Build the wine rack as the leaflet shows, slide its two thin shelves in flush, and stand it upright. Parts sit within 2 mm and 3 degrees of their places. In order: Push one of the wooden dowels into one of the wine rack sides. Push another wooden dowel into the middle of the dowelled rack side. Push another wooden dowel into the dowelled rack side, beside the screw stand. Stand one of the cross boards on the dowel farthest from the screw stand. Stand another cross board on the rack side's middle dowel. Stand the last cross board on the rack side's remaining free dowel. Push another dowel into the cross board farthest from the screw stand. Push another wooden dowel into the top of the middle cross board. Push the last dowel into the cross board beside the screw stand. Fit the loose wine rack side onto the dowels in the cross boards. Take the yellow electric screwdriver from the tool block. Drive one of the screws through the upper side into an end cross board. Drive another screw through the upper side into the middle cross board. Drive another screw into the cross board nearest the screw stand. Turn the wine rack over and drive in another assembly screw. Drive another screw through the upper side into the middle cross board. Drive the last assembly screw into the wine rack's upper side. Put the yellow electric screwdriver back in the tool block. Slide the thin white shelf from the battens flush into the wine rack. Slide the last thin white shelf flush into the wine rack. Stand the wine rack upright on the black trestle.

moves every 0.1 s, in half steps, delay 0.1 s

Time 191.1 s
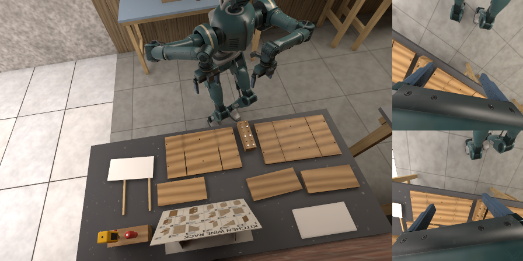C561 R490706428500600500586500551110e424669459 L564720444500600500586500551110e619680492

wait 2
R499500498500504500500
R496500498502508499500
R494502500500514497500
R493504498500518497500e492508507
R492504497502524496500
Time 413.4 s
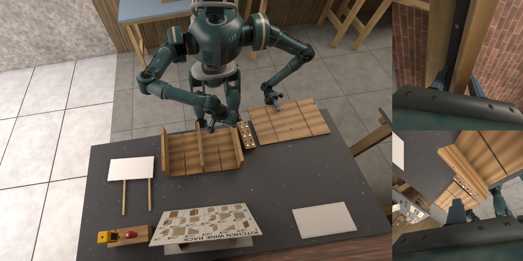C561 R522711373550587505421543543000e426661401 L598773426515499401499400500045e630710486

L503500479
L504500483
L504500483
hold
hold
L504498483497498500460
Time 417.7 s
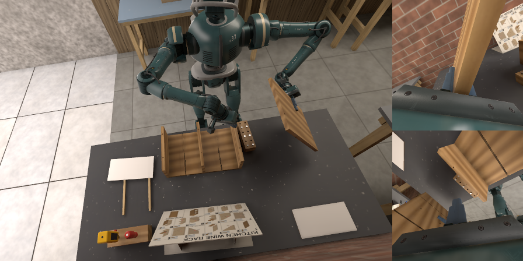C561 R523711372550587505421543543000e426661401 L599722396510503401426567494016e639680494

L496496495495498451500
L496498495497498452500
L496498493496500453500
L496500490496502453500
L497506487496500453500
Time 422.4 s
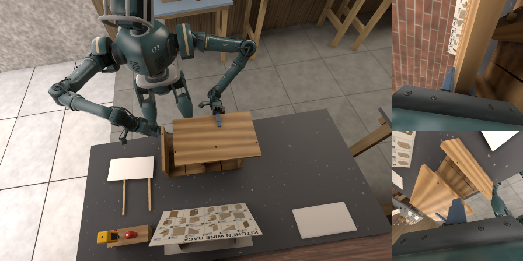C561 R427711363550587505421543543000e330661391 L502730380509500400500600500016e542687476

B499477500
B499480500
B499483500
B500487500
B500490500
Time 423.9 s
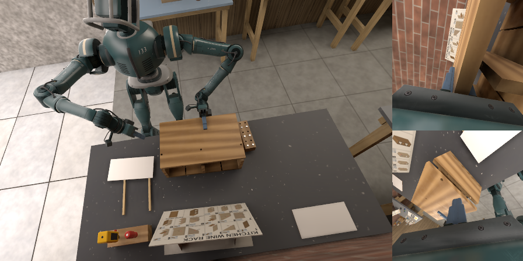C561 R412711361550587505421543543000e316661390 L485734379509500400501600500016e527690472

L498504501
hold
hold
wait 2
L500492500
hold
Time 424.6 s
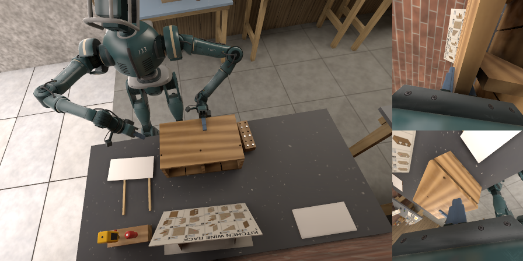C561 R412711361550587505421543543000e316661390 L485736379509500400501600500016e527691471

L500488500
hold
hold
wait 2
L500494500494498502500
hold
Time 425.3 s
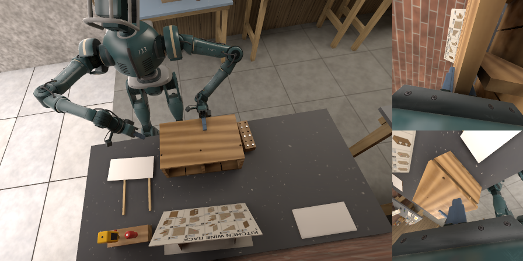C561 R412711361550587505421543543000e316661390 L485736379509500400501600500016e527691471

L497496500
L497496500
L498500501
L501500502
L500500500
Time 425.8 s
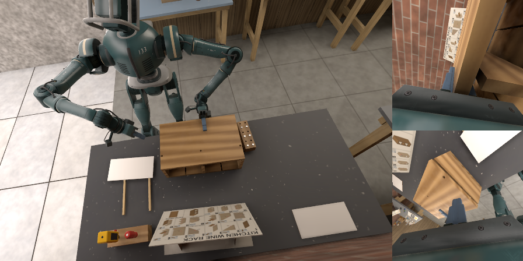C561 R412711361550587505421543543000e316661390 L485737379510501400501600501016e527692471

L500498500
L500498500
hold
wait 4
L498502501
L498510501
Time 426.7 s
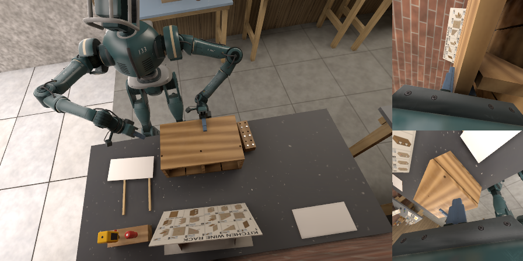C561 R412711361550587505421543543000e316661390 L485738379509500400501600500016e526692470

L498516501
L498520501
L498526501
L498532501
hold
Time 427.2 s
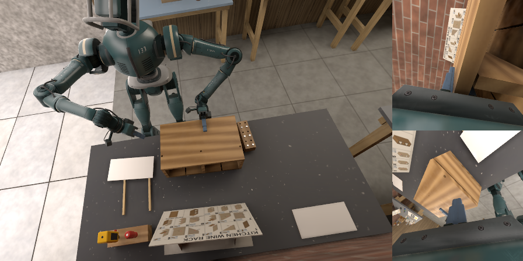C561 R412711362550587505421543543000e316661390 L485739379509499400500600499016e526693470

hold
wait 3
L498514501
L498504501502498499512
L498500501
hold
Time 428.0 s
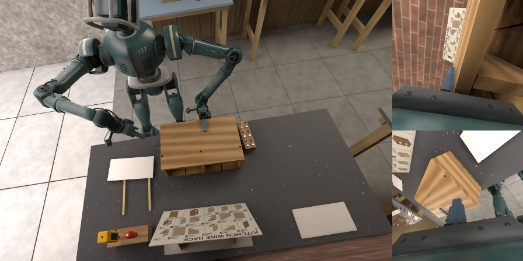C561 R412712361550587505421543543000e316661390 L485740379509501400501600501017e526693470

L498502501
R503502503498498501500
R513510512497490508500 L503502503
R527522527495482518500 L509502508
R542534545490470528500 L535502509
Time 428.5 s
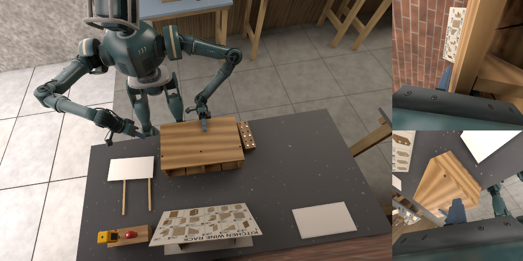C561 R413712362548588505419542540000e317661389 L485739379510500401501600500028e526693470

R553540554486462536500 L558500508
R557544559485458540500 L570498507
R557544559485458540500 L572500509
R553546554485460537500 L572500509
R548546548486464533500 L570500507
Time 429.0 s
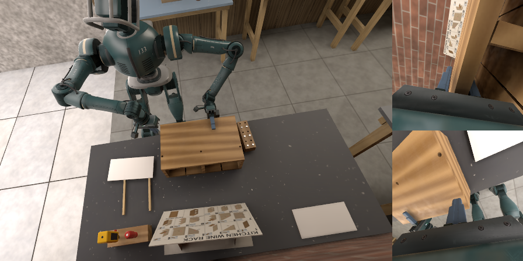C561 R426722376517598505402517507000e343657387 L498739382510500400501600500028e528687477

R531550532493476522500 L572498506
R515552514496490511500 L569498506
R503544503 L556498507
R500534500 L542500506
R500522500 L524506503
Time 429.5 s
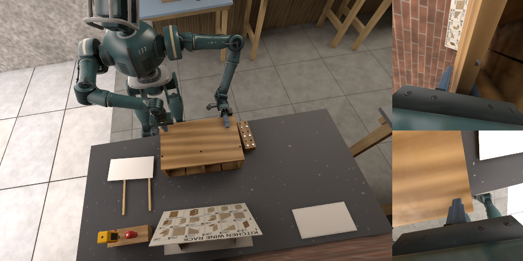C561 R433735383499600500401499488000e360660390 L515739383510500400501600500028e528681483

R500516500 L508510501
R500514500 L500514500
R500518500 L499516498
R500526500 L499520498
R500532500 L502522499
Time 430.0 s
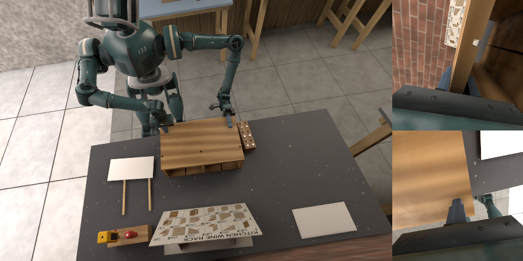C561 R433737383500600500401500488000e360662390 L518741384510500400501600500029e528682482

R500538500 L502528499
R500544500 L502534499
R499550498 L502536499
R499552498 L502540499
R499554498 L502540499501500502507
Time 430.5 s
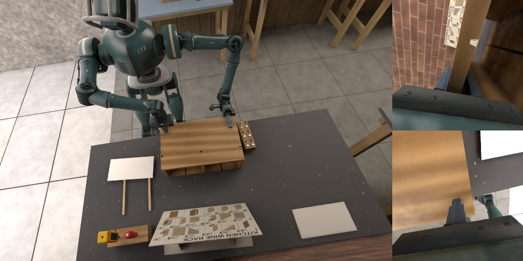C561 R433738383500600499401500489000e361663390 L518742384510500400501600500031e528683481

hold
hold
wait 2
R500530500 L502524499
R500504500 L502510499
R497466497502502499500 L502496499
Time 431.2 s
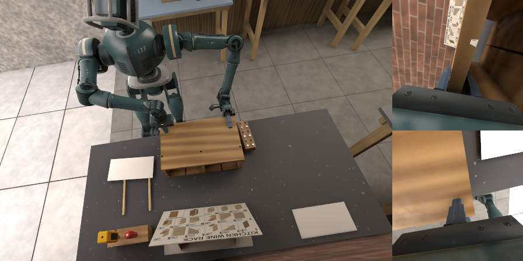C561 R433738383500600500401500488000e361663390 L518742384510500400501600500031e528683481

R495428494502504496500 L502484499500500500510
R483418483504512486500 L500482503500500500503
R472442474505518482500 L498488507500500500508
R477472477504514486500
R493490492503506495500
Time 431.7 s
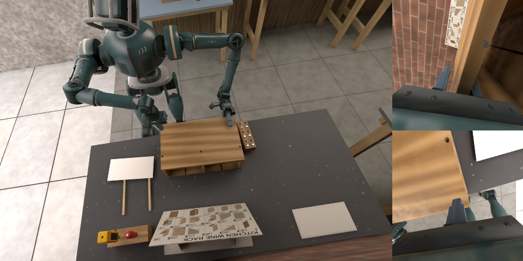C561 R429724380507600502400508496000e351656389 L518739384510500400501600501034e528681484

R501500502
R499500498502502499500 L500502506
R484494485503510492500 L495502534
R472482471507518481500 L493502565
R464476465509524476500 L493502583
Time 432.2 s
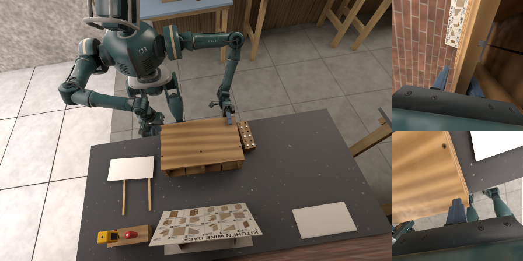C561 R427722377514599504401514504000e347656388 L518739389510501400501600501040e528679485

R463474464509524476500 L492502584499500498504
R464476465509524476500 L492502584
R466476464510524475500 L492502579e497480527
R466476464510524475500 L495500549
R466476464509524476500 L499500517
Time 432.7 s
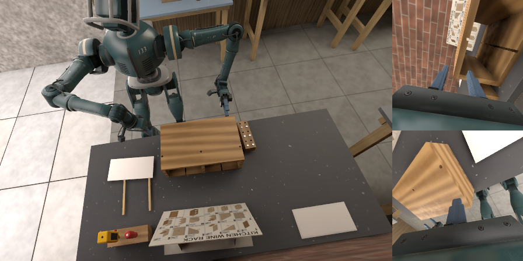C561 R417715367537593507410534527000e327659388 L516739410510500401501600500044e528672493

R469478468507520481500
R477484477507516486500
R488492486
hold
R500502500500500500500
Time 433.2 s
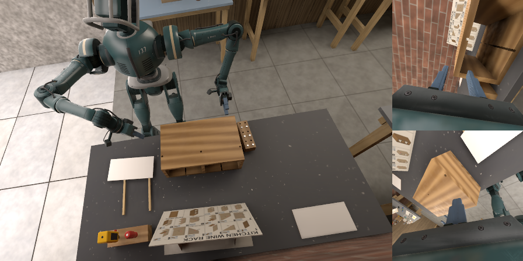C561 R412710361549587506419543541000e316662390 L516739411510500400501600500044e527672494

hold
hold
R499500498
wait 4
L500502500
L500506500
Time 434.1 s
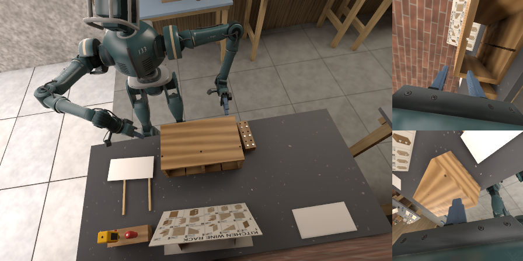C561 R411711361549587506419543541000e316662390 L516739411510500400501600500044e527672494

hold
hold
hold
L498476501
L498448501
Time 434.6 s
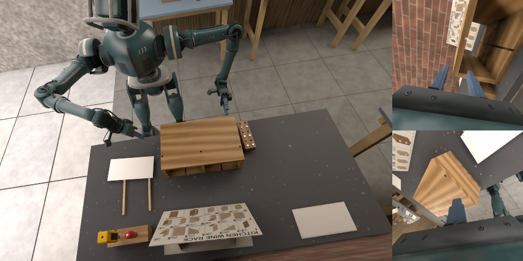C561 R411711361549587506419543541000e316662390 L516740411510500400501600500044e527672493

L501418502
L501402502
L500394503
L498390501
L501390502e448430565
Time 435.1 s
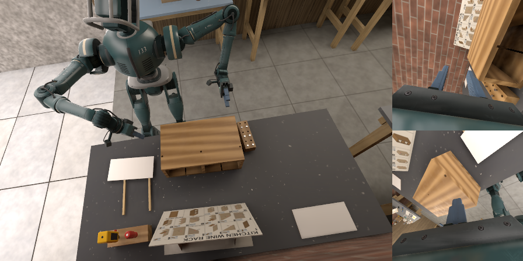C561 R412711361549587506419543541000e316662390 L516716411510500401501600500044e522657506

L501394502e444438560
L500412503
L498434501
L500464500
hold
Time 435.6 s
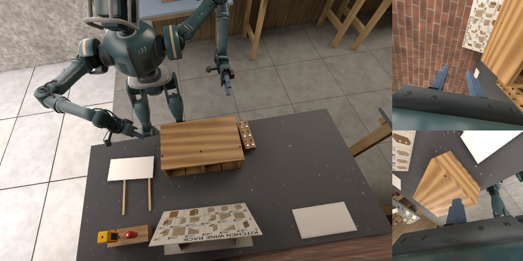C561 R411711361549587506419543541000e316662390 L516694411510500401501600500044e509642519

hold
L502500499
hold
L500500500500500503500
L499504498501502507500
L495508494502504511500e504514505
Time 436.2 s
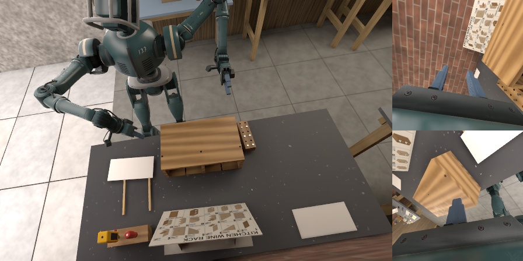C561 R412711361549587506419543541000e316662390 L516693411510500400500600500044e508641519

L491512489503504516500e507524508
L488516486503506521500e509528511
Re500494500 L484518485504508529500e511532506
L480522480506508534500e514538507
L476524476509508537500e515544505
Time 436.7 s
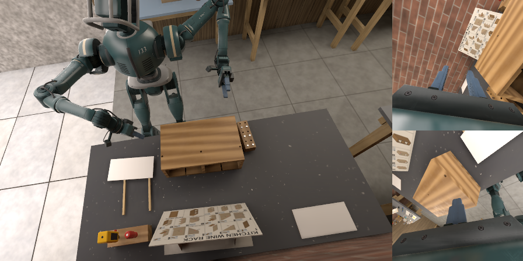C561 R411711361549587506419543541000e316661390 L513697408504504400481598503044e510647521

L472524471510510542500e517550504
L469524468513512545500e519550497
L465524467515512548500e519556494
L461524465519512549500e520556490
L460522463521510548500e521560484
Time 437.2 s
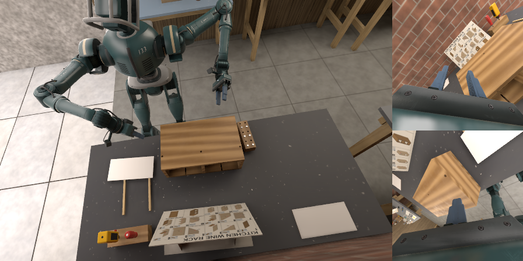C561 R411711361549587506419543541000e316661390 L505704400491515401445582517044e514659521

L461518462525508547500e523556477
L460516461527506546500e525552468
Re499504498 L463512461531502545500e524548460
L466510464536500541500e521542455
L473508463539494538500e523534448
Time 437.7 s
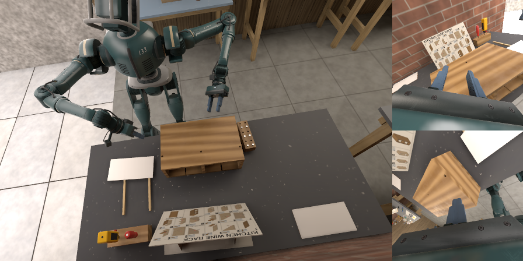C561 R412711361549587506419543541000e316662390 L495708390476531408419547536044e520674514

L478510466544488536500e524524436
L485508471549482532500e523514432
L490508480552480526500e520498426
L492510491555478521500e517488429
L493510504559476515500
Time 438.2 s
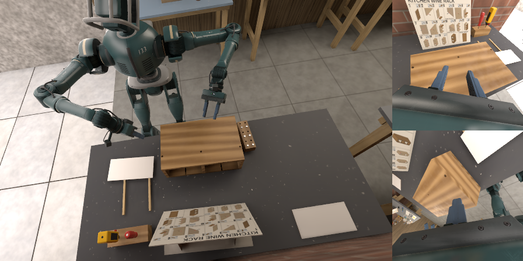C561 R411711361549587506419543541000e316661390 L490710382475560424407506536044e526679498

L493508514557476511500
L490504522556478507500
L493496528554480504500
Re498500501 L495488534550480499500e500462442
L498480537547480496500e496458450
